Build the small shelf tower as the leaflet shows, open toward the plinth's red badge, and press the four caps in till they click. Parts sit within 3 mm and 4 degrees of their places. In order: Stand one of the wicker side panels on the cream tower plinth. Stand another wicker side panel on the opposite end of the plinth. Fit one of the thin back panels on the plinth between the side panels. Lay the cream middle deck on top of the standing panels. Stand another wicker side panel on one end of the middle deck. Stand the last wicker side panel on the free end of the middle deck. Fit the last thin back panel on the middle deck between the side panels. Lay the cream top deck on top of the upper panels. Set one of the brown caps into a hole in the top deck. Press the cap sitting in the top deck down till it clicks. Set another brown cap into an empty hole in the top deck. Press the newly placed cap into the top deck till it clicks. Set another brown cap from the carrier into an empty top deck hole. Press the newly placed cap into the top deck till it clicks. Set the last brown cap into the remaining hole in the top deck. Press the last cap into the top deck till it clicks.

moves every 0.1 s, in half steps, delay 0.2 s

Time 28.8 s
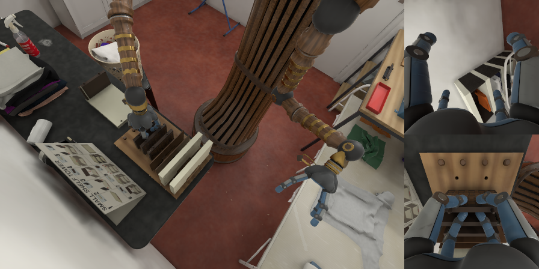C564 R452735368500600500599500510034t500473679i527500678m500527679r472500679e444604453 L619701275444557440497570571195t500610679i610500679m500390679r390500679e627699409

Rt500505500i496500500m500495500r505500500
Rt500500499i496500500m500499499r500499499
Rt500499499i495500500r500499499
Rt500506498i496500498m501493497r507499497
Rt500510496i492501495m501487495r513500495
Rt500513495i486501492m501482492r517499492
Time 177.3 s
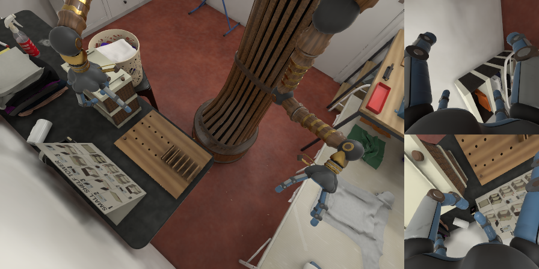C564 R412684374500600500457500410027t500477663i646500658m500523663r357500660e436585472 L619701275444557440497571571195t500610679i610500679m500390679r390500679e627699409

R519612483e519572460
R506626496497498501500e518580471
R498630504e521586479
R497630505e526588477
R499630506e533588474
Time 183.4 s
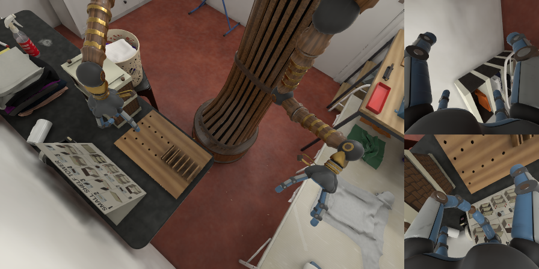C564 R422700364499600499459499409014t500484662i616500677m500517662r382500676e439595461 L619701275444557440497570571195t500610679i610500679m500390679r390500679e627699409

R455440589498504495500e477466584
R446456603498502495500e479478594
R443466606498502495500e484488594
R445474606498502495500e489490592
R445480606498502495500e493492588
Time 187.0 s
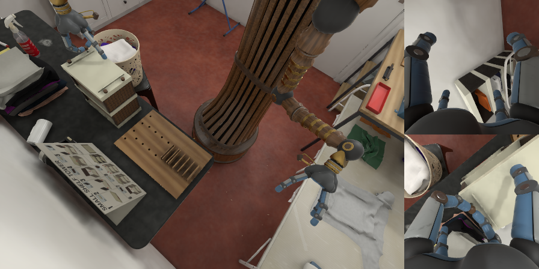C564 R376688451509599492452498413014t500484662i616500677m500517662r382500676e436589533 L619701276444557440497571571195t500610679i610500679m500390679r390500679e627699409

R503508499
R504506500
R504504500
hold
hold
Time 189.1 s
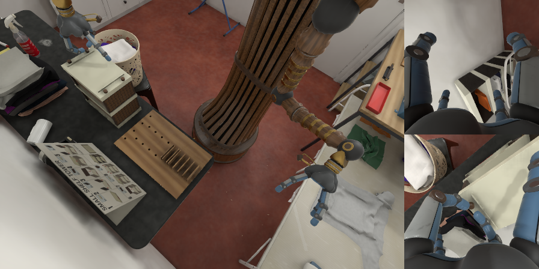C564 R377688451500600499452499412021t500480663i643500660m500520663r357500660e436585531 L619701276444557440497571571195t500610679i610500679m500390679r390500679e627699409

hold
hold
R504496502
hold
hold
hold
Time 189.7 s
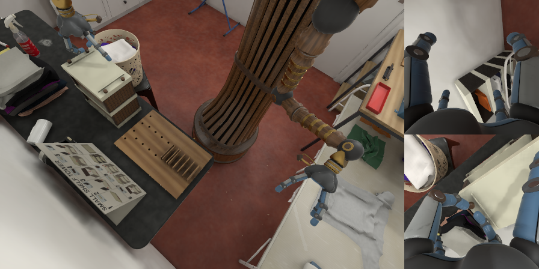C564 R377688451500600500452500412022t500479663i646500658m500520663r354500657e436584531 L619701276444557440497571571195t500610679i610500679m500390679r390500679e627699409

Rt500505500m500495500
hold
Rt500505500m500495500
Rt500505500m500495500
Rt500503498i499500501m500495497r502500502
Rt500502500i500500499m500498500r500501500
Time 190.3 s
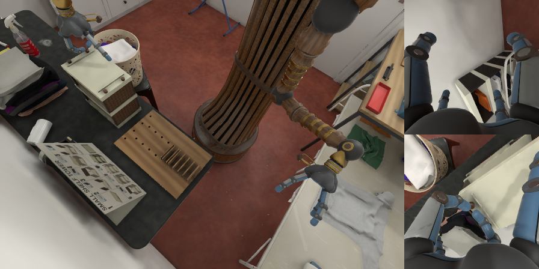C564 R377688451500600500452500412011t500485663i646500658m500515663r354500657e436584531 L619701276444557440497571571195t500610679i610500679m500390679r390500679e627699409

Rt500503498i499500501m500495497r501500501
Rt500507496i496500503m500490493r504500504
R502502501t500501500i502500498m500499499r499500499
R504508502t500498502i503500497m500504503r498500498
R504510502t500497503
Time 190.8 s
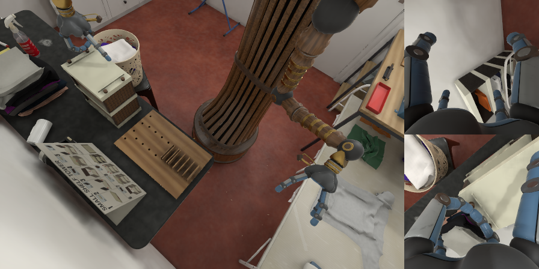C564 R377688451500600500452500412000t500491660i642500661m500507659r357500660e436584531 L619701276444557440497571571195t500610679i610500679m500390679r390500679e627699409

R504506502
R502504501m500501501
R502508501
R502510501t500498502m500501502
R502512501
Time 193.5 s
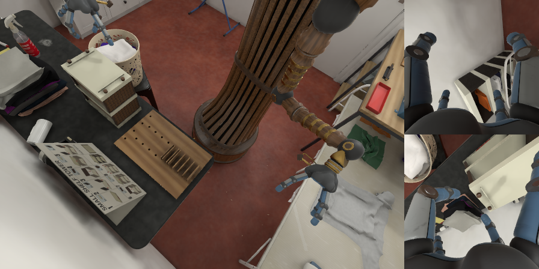C564 R380672464478594474455466417085t500448678i646500658m500553678r354500658e449562556 L620701276444557440496571571195t500610679i610500679m500390679r390500679e627699409

R530484581462498528500t500481500m500519500e596494601
R534484581463500527500t500482500m500519500e596502591
R536486577464500525500t500483500m500518500e598534591
R534492563469500523500t500484500m500518500e587542577
R527496546478500518500t500485500m500518499e558524546
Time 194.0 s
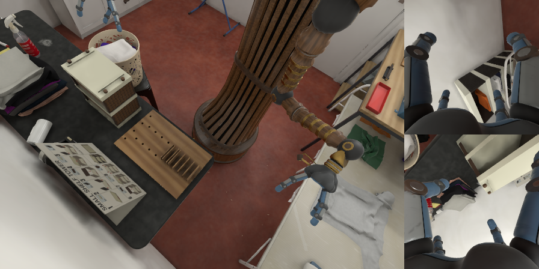C564 R387667485456572446469431434145t500418679i646500658m500582679r354500658e475558585 L619701276444557440497571571195t500610679i610500679m500390679r390500679e627699409

R519498525487500509500t500483500m500518500
R511500510494500504500t500486500m500514500
R506500501496500503500
R504498502m500502500
hold
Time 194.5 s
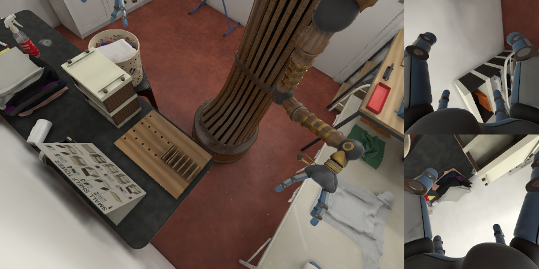C564 R392665494448558437478420445196t500392679i646500658m500609679r354500658e489565597 L619701276444557440497571571195t500610679i610500679m500390679r390500679e627699409

hold
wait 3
R504498500
hold
hold
hold
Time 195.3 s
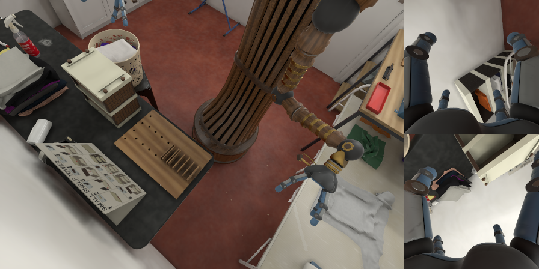C564 R392665494448557436478419446196t500390679i646500658m500610679r354500658e490565598 L619701276444557440497571571195t500610679i610500679m500390679r390500679e627699409

hold
hold
hold
hold
hold
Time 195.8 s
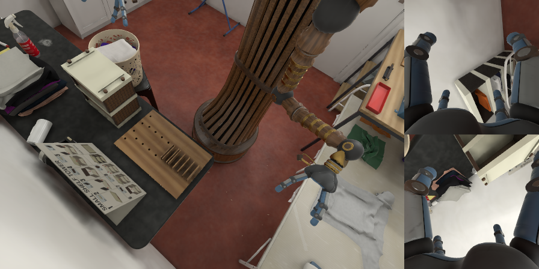C564 R392665494448557436478419446196t500390679i646500658m500610679r354500658e490565598 L619701276444557440497571571195t500610679i610500679m500390679r390500679e627699409

hold
hold
hold
hold
hold
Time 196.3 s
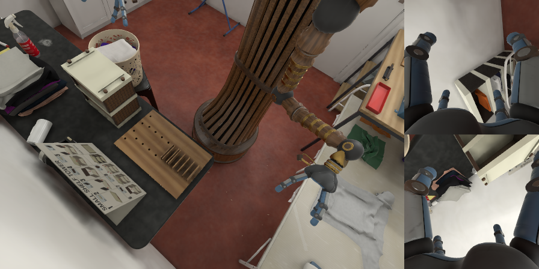C564 R392665494448557436478419446196t500390679i646500658m500610679r354500658e490565598 L619701276444557440497571571195t500610679i610500679m500390679r390500679e627699409

done
